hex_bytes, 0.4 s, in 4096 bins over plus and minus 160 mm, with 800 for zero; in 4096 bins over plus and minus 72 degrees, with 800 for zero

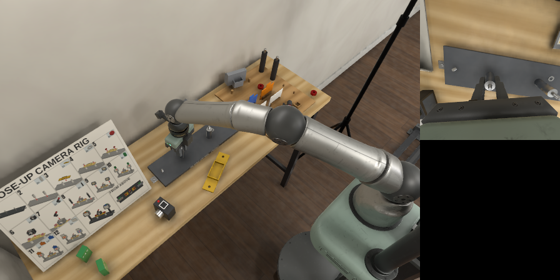R -99 1000 663, 0 100 0, 54 0 84, 21. Base. Camera 1060, 1 82 58, 100 -1 0

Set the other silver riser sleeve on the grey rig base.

801802860800800800E78800800800
